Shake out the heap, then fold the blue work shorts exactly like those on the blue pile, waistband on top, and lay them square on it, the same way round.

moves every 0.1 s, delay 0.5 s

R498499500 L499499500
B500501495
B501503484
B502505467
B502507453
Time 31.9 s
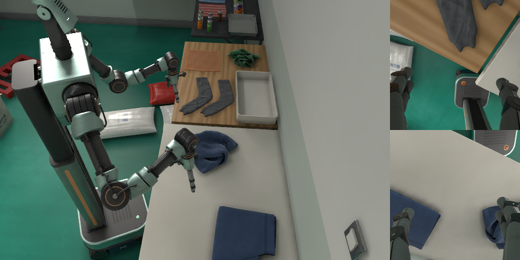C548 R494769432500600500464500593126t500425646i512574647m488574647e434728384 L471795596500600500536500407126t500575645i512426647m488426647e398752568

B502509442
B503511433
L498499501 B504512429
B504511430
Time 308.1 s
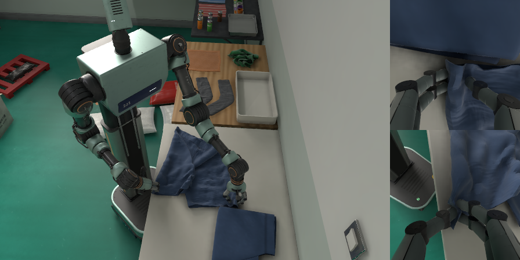C548 R453822448538586534592466482000t500496644i512509646m488509646e376758485 L553828434504599486400505507023t500524645i512483646m488483647e504745502

Lt500496500i500505500m500505500
Lt500495500i500505500m500506500
Lt500495500i500506500m500506500
Lt500495500i500506500m500506500
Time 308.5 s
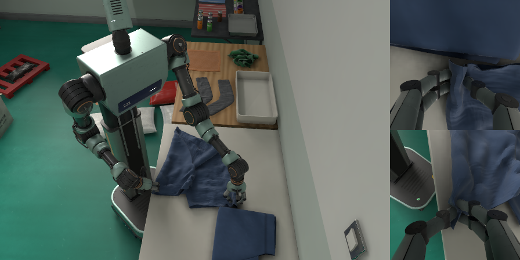C548 R453822448538586534592466482000t500496644i512509646m488509646e376758485 L553828434504599486400505507015t500521645i512488647m488488647e504745502

Lt500495500i500506500m500506500
Lt500494499
Lt500487495i500510495m500510495
L498503502t500475487i500520489m500520489
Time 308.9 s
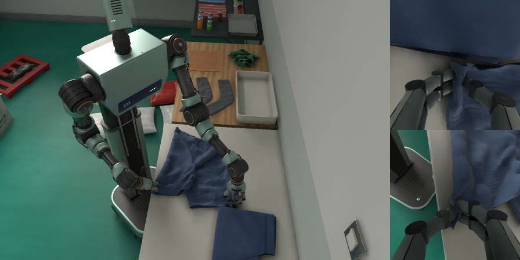C548 R453822448538586534592466482000t500496644i512509646m488509646e376758485 L553828434504599486400505507007t500517645i512493647m488493647e504745502

Lt500467480i500526483m500526484
Li500525485
Lt500470482m500523486
hold
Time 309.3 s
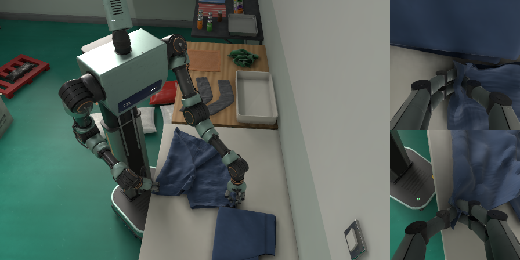C548 R453822448538586534592466482000t500496644i512509646m488509646e376758485 L553828434505599486400505507001t500515646i512497648m488496648e504745502

L499502502
hold
hold
hold
L499503502
hold
L499502502
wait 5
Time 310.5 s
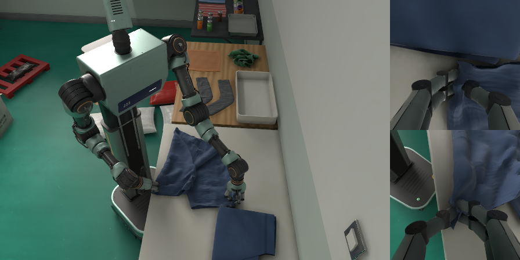C548 R453822448538586534592466482000t500496644i512509646m488509646e376758485 L553828434504599486400505507000t500512645i512499647m488499646e504745502

hold
L499501502
R500498500 L499499502
R500497500 L500497503
R499497501 L500495503t500472484i500522487m500521488
R499497501 L500493502t500478488i500518490m500517491
R499497501 L500493502t500483492i500513493m500512494
R499497501 L500493502t500485494i500512494m500511495
R499497501 L501493502
R499497501 L501493502
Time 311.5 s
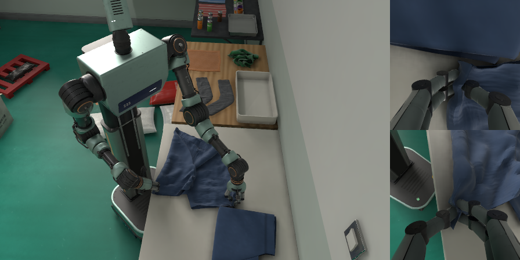C548 R453822447538586534592466482000t500496644i512509646m488509646e376758485 L553828434504599486400505507000t500512645i512499647m488500646e504746502

R499497501 L501494502
R499497500 L502494501
R499497500 L502493501
R500497500 L502493502500501500500
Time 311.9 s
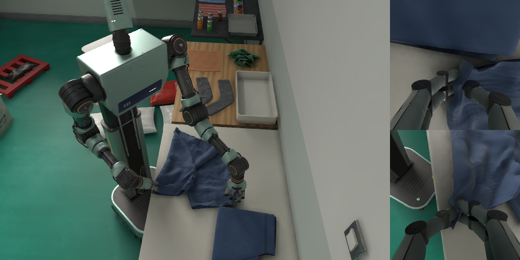C548 R453821448538586534592466482000t500496644i512509646m488509646e376758485 L553826435504599486400505507000t500512645i512499647m488499646e503747503

R500497501 L501494502
R499497501 L502494502
R499497500 L502494502
R499497500 L503494502
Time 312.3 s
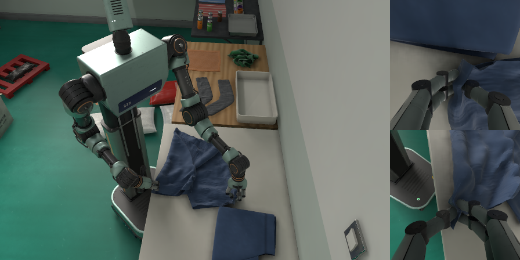C548 R453820448538586534592466482000t500496644i512509646m488509646e376758485 L554823435504599486400505507000t500512646i512499647m488499647e503748504

R499497500 L503495501499500499500
R499497501 L504495501499500498500
R499497501 L504495502499500498500
R499497501 L504495502499499497500
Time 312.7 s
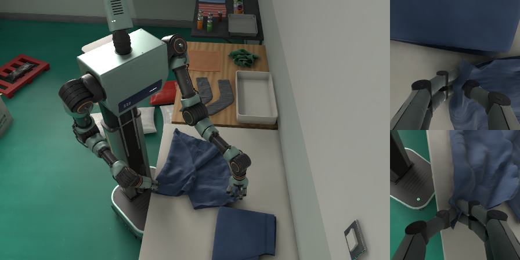C548 R453819448538586534592466482000t500496644i512509646m488509646e376758485 L555821436504599486400505507000t500512646i512499647m488499647e503748504

R499497501 L504496502499499497500
R499497500 L503497502499500498500
R499497500 L505496502499500498500
R499497500 L505497501499500498500
